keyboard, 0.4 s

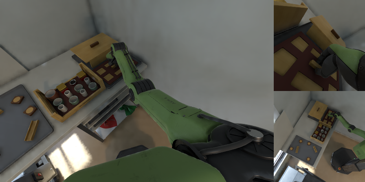R -155 572 593, 13 98 15, -74 0 67, 9, tips 15 35 124, 23 58 125, 6 59 125, -10 40 61. Base. Camera 601, 0 84 54, 100 0 0

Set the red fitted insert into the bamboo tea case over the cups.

> r6 s1 x9 ring 0 1 -3
